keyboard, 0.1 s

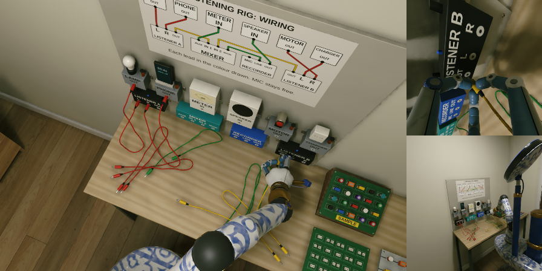R 292 1172 379, 18 56 81, -43 78 -45, 9, tips 0 -12 132, 12 5 131, -11 6 131. Base. Camera 1282, 1 93 38, 100 -1 0

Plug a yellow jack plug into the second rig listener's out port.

> w1 x9
